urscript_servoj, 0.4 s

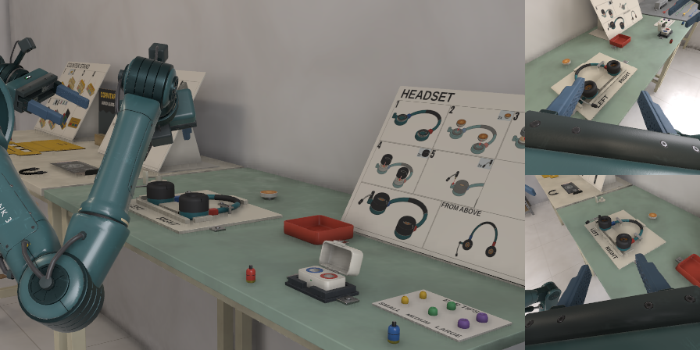R joints 0 48 44 133 -79 87 -26, 360 -302 196, 61 64 -47, 77 -61 17, 66. L joints 38 21 -10 132 -111 89 -19, 420 63 210, 43 -81 -40, -90 -34 -27, 80. Torso joints 269. Camera -391 -1225 349, 72 67 -18, 68 -73 1
servoj([-0.0068, 0.8384, 0.7661, 2.3255, -1.3856, 1.5224, -0.4595]) # right
rq_move(101) # right
servoj([0.6572, 0.3590, -0.1721, 2.3017, -1.9401, 1.5502, -0.3340]) # left
rq_move(70) # left
set_torso([0.269])

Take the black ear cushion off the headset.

servoj([0.1118, 1.1417, 0.4613, 2.2208, -1.5315, 1.4554, -0.3884]) # right
servoj([0.9217, 0.1748, -0.4875, 1.9694, -2.0993, 1.6305, -0.1680]) # left
